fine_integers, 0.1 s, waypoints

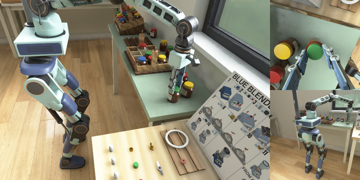R 602 -375 880, 0 -1 -100, -83 -55 0, 43. Base. Camera 263 -1040 1395, 18 78 -60, 98 -19 4
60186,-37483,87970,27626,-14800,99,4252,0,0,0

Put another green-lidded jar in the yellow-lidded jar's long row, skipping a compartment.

60477,-36204,93501,27599,-14831,111,2949,24,87,3
